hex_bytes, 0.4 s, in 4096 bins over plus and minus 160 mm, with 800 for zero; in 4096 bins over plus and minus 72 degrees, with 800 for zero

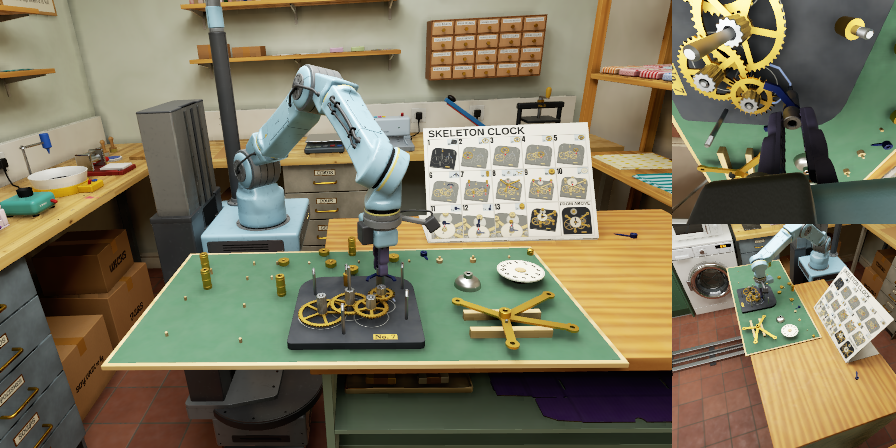R 69 393 737, -1 100 1, -26 -1 97, 14. Base. Camera 482, -2 38 93, 100 5 0

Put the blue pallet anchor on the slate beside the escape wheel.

7FB80087A800800800FFF800800800
